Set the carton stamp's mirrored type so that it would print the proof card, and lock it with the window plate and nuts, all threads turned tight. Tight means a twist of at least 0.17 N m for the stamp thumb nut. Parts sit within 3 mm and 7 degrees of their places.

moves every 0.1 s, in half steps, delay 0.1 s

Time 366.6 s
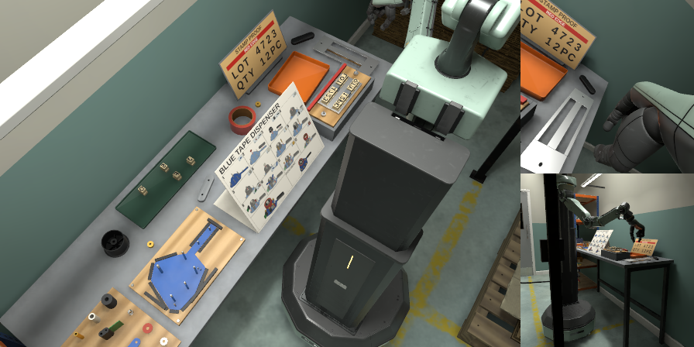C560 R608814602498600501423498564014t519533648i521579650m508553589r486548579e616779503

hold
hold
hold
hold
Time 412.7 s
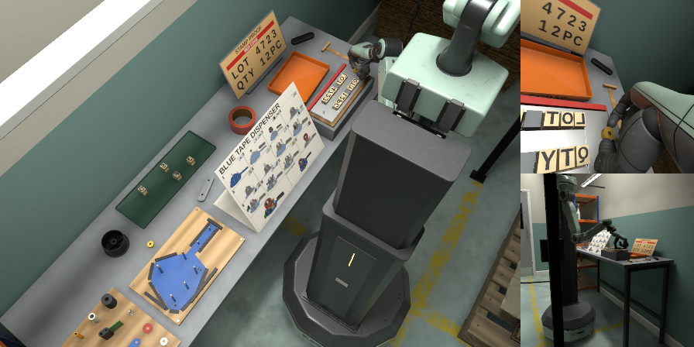C560 R586837561500600500464500593010t521536629i524577629m508552583r487549574e600814455

R500500502500440500500i500501501m500500505r500500504
R500500504500428500500t501499500m500500505r500500504
R500500504498422500500r500500503
R498500502498418502500m500500502r500500502
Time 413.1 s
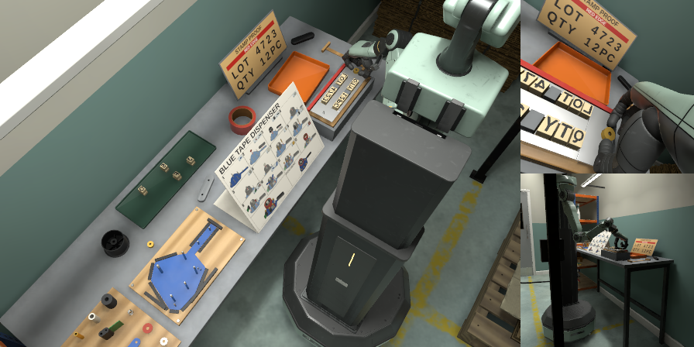C560 R586837561501600500425500566011t522535629i524578630m508552588r487549578e603811463

R498498502500416502500t500502500i500498500
R498498500500422502500t500501500i499500500
R500498500498446500500t501506498i501495498m500500499r500500499
R500498500498500500500t501512495i502490495m500500496r500500496
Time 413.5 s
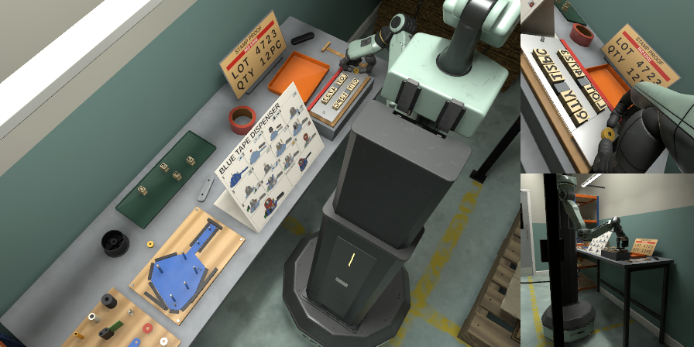C560 R585837561500600501402500518010t522535629i524577630m508552589r487548579e606804479

R500498500498550500500t502517492i503486493
R500498498500578500500t501513494i501491496m500500496r500500496
R500498498500586500500t502513495i501491497m500500496r500500497
R500498500500584500500t502512495m500500496r500500497
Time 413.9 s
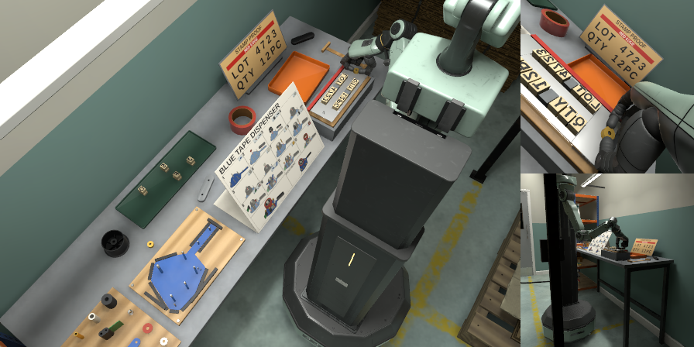C560 R586837561500600500413500549005t521539628i524573628m508552584r487549574e605807473

R500500500502580500500t502509496i501493497m500500497r500500497
R500500500502574500500t501504498i501497499m500500501r500500499
R500500500500564498500t500500499i500500499r500500502
R500500500500524498500t500499500i500501500m500500502
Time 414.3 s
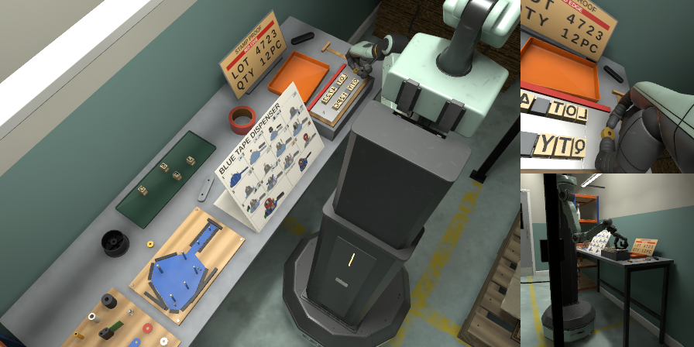C560 R586837561499600500449500586005t521538628i524573629m508552581r487549571e601813459

R498500500502476500500
R500500502500444500500t501499500i500501500
R500500502500430500500t500499500i500501499
R500500504500422500500t500499500
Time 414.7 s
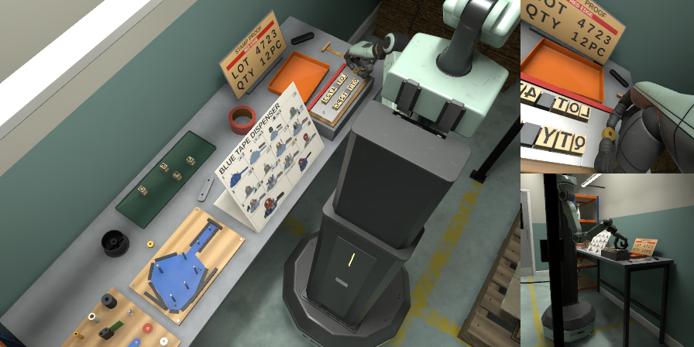C560 R586837561500600500436500577008t522536628i524575629m508552583r487549574e602813460

R498500504498416500500t499499500
R498498502498416500500t501500500i499500502m499500507r500500506
R498498500498424502500t500501500i499502502
R498498500498446502500t501507498i501497500m500501502r500500502
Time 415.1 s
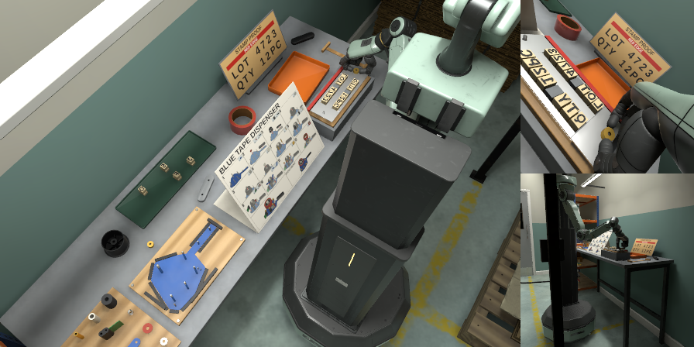C560 R585837561501600500403500524010t522535629i524576630m508552587r487548577e606806475

R500498500500500500500t501512495i502491496m500500497r500500497
R500500500500552500500t501515493i502488494m500500496
R500500498498578500500t501511495i501493496m500500496r500500496
R500498498500586500500t501510496i501493498m500500496r500500497
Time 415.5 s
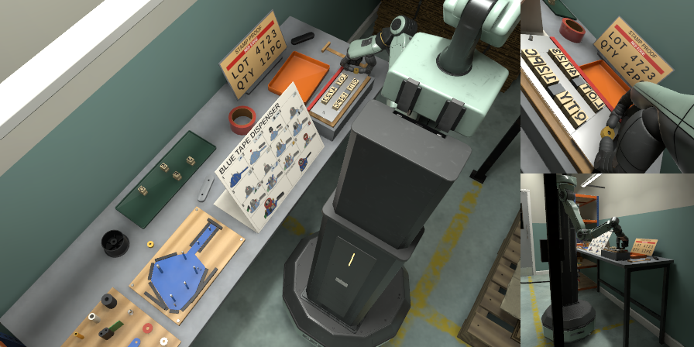C560 R586837561500600500406500534005t522538628i524573628m508552585r487548576e606805476

R500498498500584500500m500500496r500500497
R500498498500580500500t502508497i501494498r500500497
R500500500500574498500t501503499i500497499m501500500r500500499
R498500500502564498500t500500499i500500499m500500502r500500502
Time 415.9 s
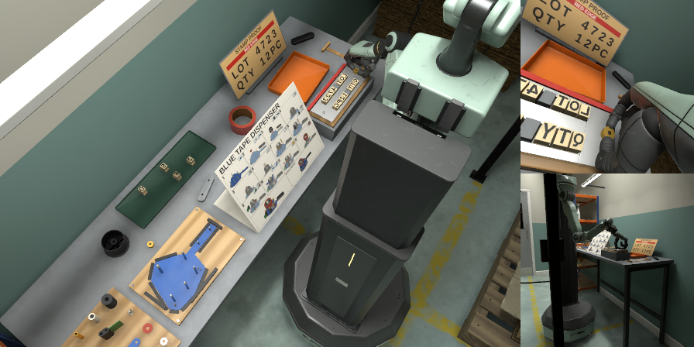C560 R586837561500600499443500582005t521539628i524573629m508552581r487549572e602812462

R498498500502524500500t500500499i500501499
R498500500500476500500t500500499
R500500502500446500500t500499500i500501500
R500500504500430500500t500498500i500501500
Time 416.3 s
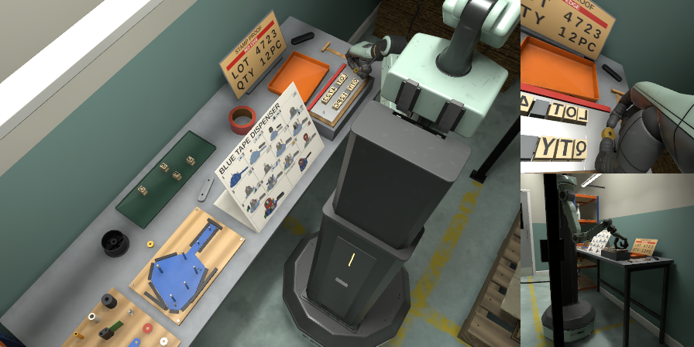C560 R586837561500600500452500587007t521537628i524575629m508552583r487549574e601813458

R500498504500422500500t500499500
R498500502500416500500
R498500502498416500500t501500501i500500502m500500507r500500506
R498498500498422500500t501502500i500500501
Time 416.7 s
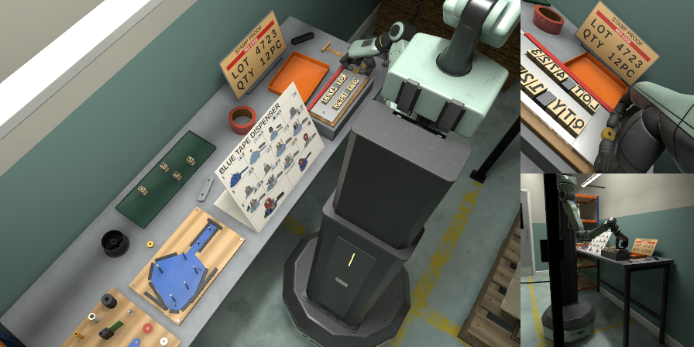C560 R585837561501600501408500539009t521536628i524576629m508552583r487548574e605808471

R498498500498446502500t501508497i500495498m500500502r500500501
R500500500498502502500t501514494i501489495m500500496r500500496
R500500500498552500500i502490495
R500498498500578500500t500511496i501492497m500500496r500500497
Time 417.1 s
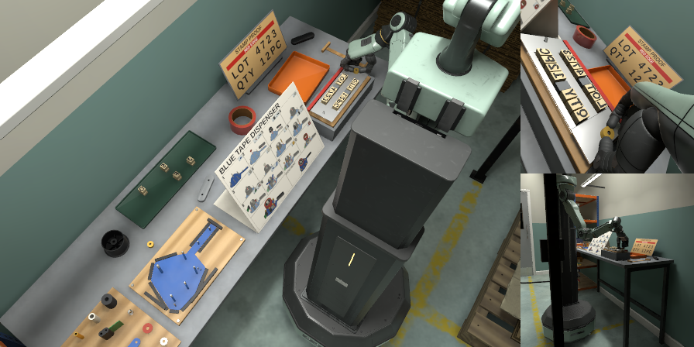C560 R585837561500600500401500515006t523538628i524574629m508552587r487548577e606803480

R500498498500586500500t502510496m500500496r500500497
R500500498500584500500t502509496i501493497m500500496r500500497
R500500500500580498500t502507497i501495498r500500497
R500500498500574498500t501503499i501498499m501500500r500501500
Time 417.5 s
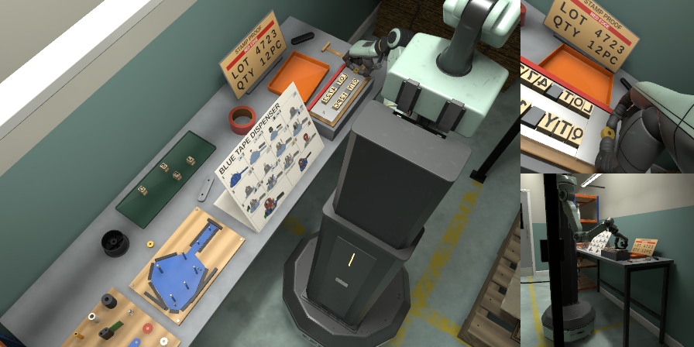C560 R586837561500600500432500574005t521539628i524573629m508552581r487548572e604811465

R500500498502564500500t499500500i500500501m500500502r500500502
R498500500502524500500i500501500
R498500502500476498500t500499500
R500500502500444498500i500501500
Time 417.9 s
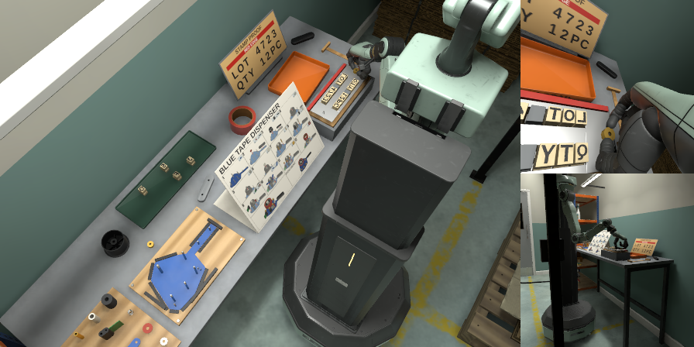C560 R586837561500600500456500590007t520537629i524575630m508552582r487548573e600814456

R498500502500430500500t501498500i500502500
R498500502500422502500i499502500
R498500502498416500500
R500500502498416500500t501500500i500498501m500500507r500500506
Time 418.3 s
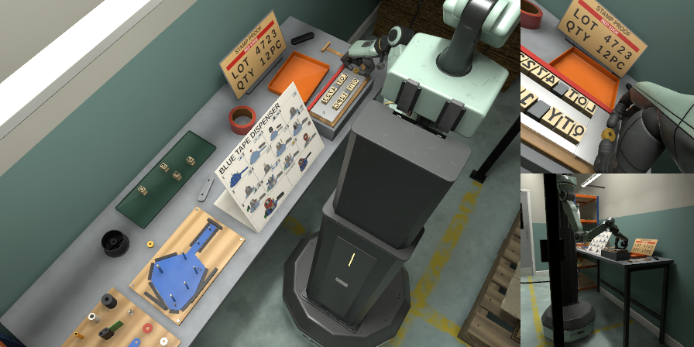C560 R585837561500600501420500560010t522535629i524577630m508552582r487548574e604810467

R498500502498422502500t501503499i500498500
R498498500498438502500t501509497i501493498m500501502r500501501
R498498500498466500500t501515494i502489494m500500496r500500496
R498498500t501514494i502490495
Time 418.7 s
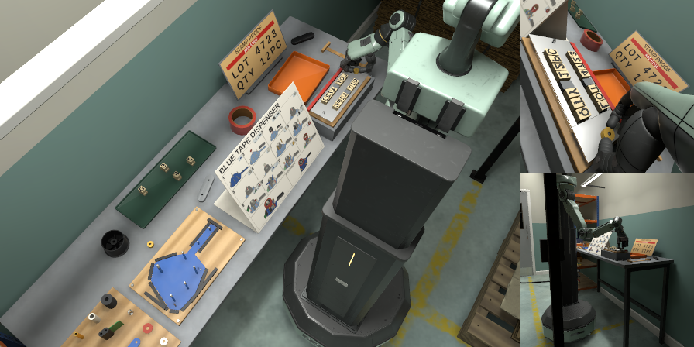C560 R585837561500600500400500504007t523537628i524574630m508552587r487549577e606802482

Rt500510496i501493497m500500496r500500497
Rt501509497i501494498m500500496r500500497
R498498500500510500500t501508497i501495498m500500496r500500497
R498500500500536500500t501506497m500500496r500501497
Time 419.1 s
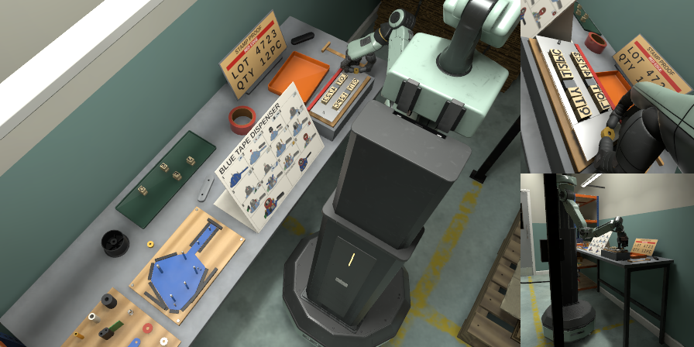C560 R585837561500600500400500503006t523538629i524574630m508552581r487549573e606801483

R498500500500562500500t500505497i500497498m500500496r500501497
R500500498500578500500t500504498i500498499m500501497r500501497
R500500498500586500500t501504499i500499500r500501498
R500498498500586500500t501503499i500499500m500501499r500502499
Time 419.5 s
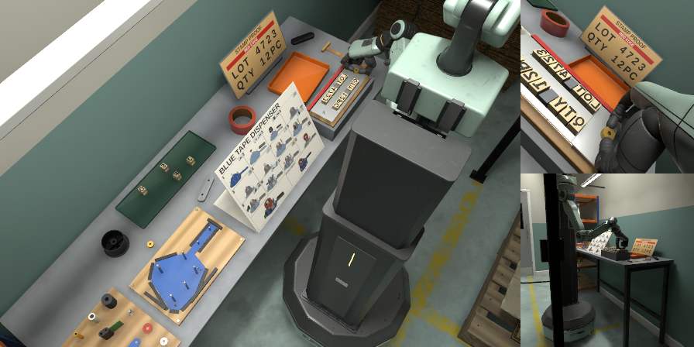C560 R586837561500600500413500549006t522538628i524573629m508553577r487550569e605807473

R500498498500580498500i500499500m500501500
R498500498500572498500t500501499r500500501
R498500498502564500500t500499500i500500499m500499500r500499500
R500500500502526500500m500499500
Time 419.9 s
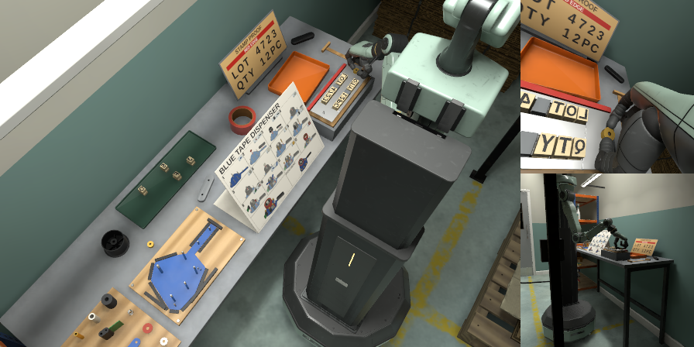C560 R586837561500600499448501586007t521538628i524574630m508554576r487551568e601813459

R498500500500476498500t500499500i500501500r500499500
R500500502500444498500t500499500i500501500
R500502502500430500500t500498500i500503500
R498500502500424502500t500498500
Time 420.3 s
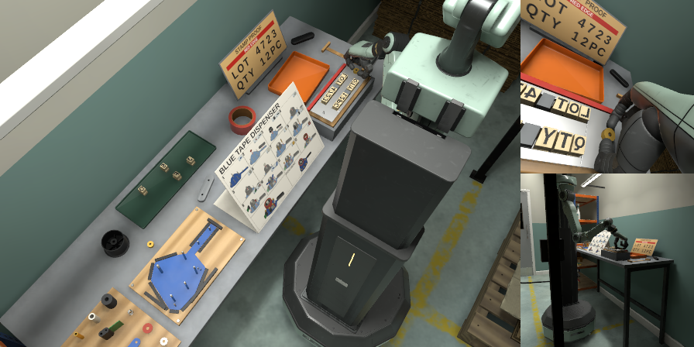C560 R586837561501600500436500576009t521536629i524575629m508553576r487550569e602812460

R498498502500418502500t500498500
R498498502498416500500t501500500i500498501m500500513r500499511
R498500500498422500500t501503499i500499500
R498500500498446502500t502510496i501493497m500500506r500500505
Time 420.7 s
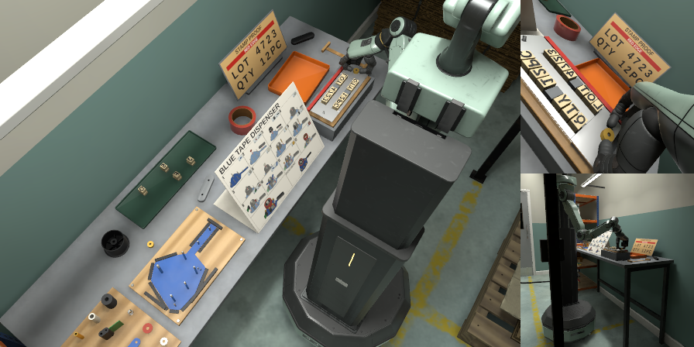C560 R585837561501600501403500525011t522534629i524576630m508552584r487548575e605806475

R500500500498502502500t500501500i500499500m500500503r500500502
R500498498498552500500t500504499i500497500m500500501r500499500
R500498496500576498500t500509497i501493498m500500497r500500497
R500500498500586500500t501511495i501491495
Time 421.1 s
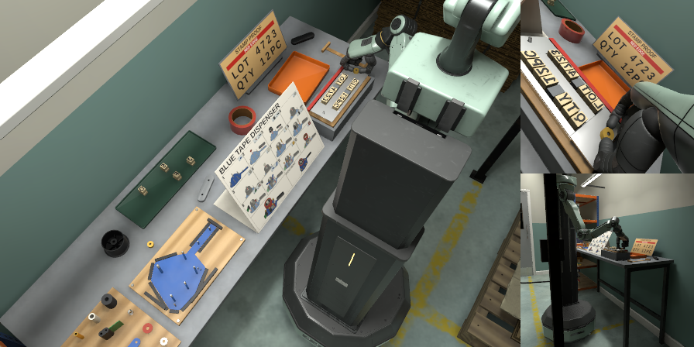C560 R585837561500600500406500535006t522537628i524573629m508552589r487548578e606805477

R500502498500586500500t501508496i501493496m500500496r500500496
R500502496500582500500t501507497i501493497m500500497r500500497
R500500496502574500500t500503499i500497499m500500499r500501500
R498500496502562498500t500499500i500500501m500500502r500500502
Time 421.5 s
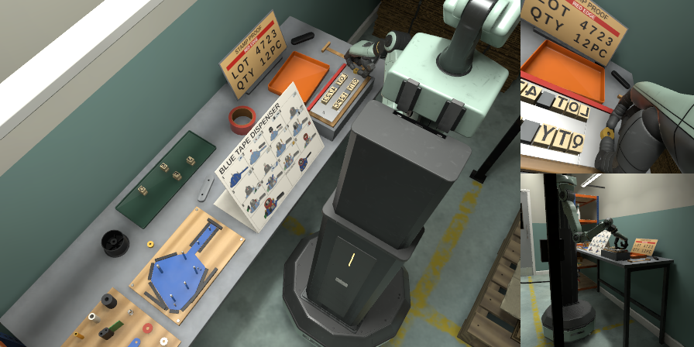C560 R586837561499600499444500583005t522538627i524573629m508552583r487549573e602812461

R498500498500520498500t500499500i500501500
R498502500500472500500t500499500
R500502502500442500500t500499500i500501499
R500502502500430500500t501498501i500502500
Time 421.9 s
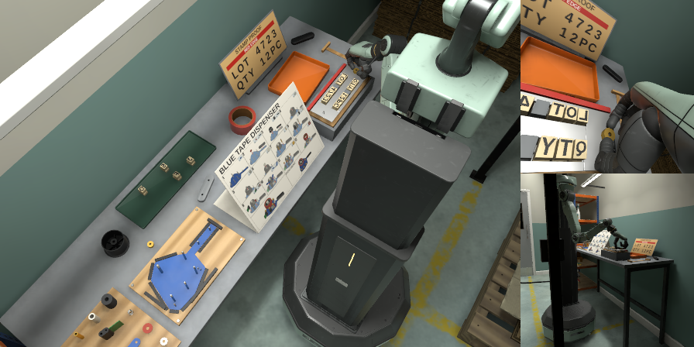C560 R586837561500600500446500584007t521537628i524575630m508552585r487549576e601813458

R498500502500422500500t501498501
R498498502500416500500t500498500
R498498502498416502500t500500501i500498501m500500504r500500504
R498500502498422502500t500504499i500498499m500500503
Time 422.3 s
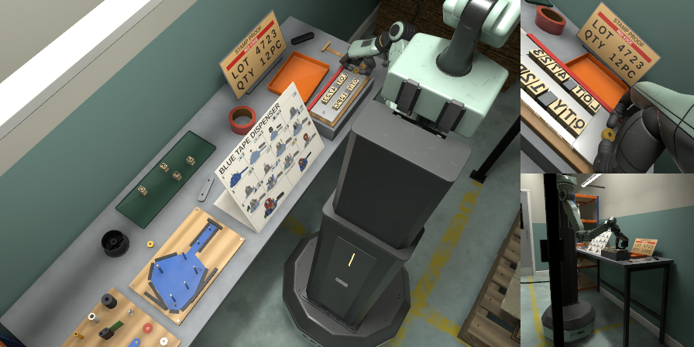C560 R585837561500600501407500537011t522534628i524576630m508552586r487548576e605808471

R500500500498452500500t501510497i501493497m500500499r500501500
R500498500498508500500t502515494i502488494m500500496r500500496
R498498498498554500500i502490496m500500496
R500498498500578500500t501510496i501493497m500500496r500500497
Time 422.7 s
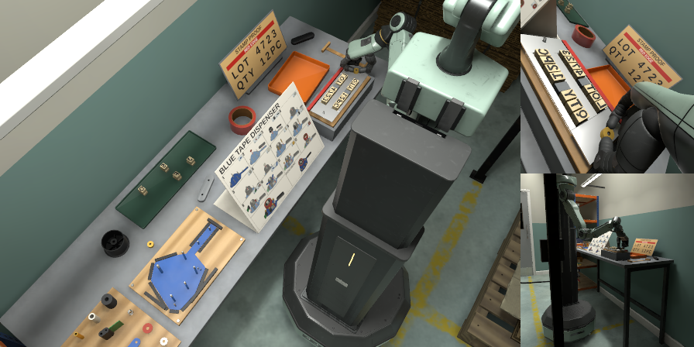C560 R585837561500600500402500521006t522538628i524573629m508552585r487549576e606803479

R500500498500588500500t501509496i501494497m500500496r500500497
R500500498500588500500t501507497i501495498m500500496r500500497
R500500498500582500500t501504498i501497499r500500498
R498500498500572498500t500502499i500499499m500500501r500500501
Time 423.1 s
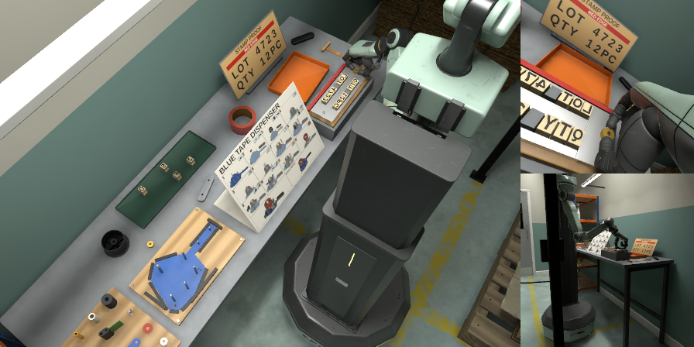C560 R586837561500600499429500570005t522539628i524573629m508552581r487549573e603811464

R498500498502560498500t501500500i499500500m500500503r500500502
R498500498502516500500t501500500m500500502
R498500500500468500500t501499500i500501500
R500500502500442500500t500499500
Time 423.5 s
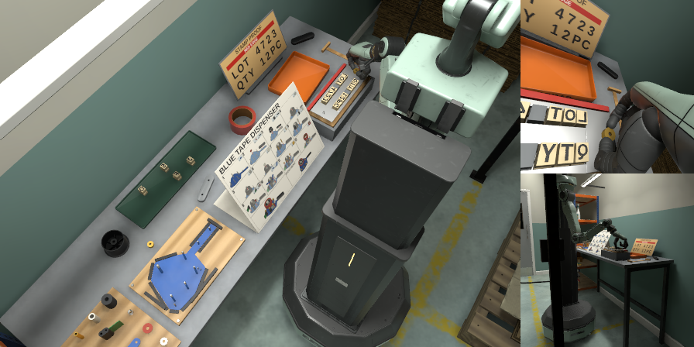C560 R586837561500600500454500589007t522537629i524574630m508552582r487549574e601814457

R500500502500428500500t500497500i500502499
R498500502500420500500
R498498502500416500500
R498498502498418500500i500498501m500500507r500500506
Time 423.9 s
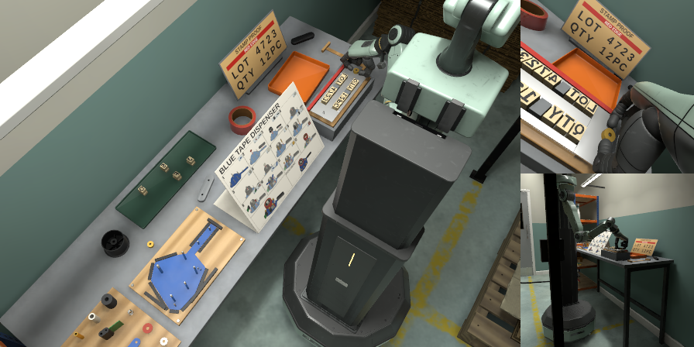C560 R585837561500600500414500550011t523534629i524576629m508552582r487549574e604810468

R498500502498424500500t500505499i500498500m500500506r500500505
R500500500498456502500t501512496i502492497m500500502r500500501
R500498498498514502500t500499500i500499501m500500502r500500501
R500498498500560500500t500504498i500497499m499500500r499500500
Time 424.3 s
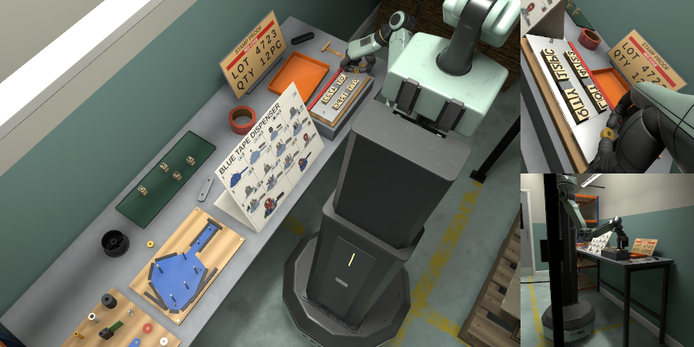C560 R585837561500600500401500512006t523537628i525573629m508552587r487549578e606802481

R500500498500580498500t501508496i501493497m500500497r500500497
R500500498500586500500t501510496i501492496
R500500498500586500500t501509497i501492497m500500496r500500497
R500500496500582500500t501506498i501494498r500500498
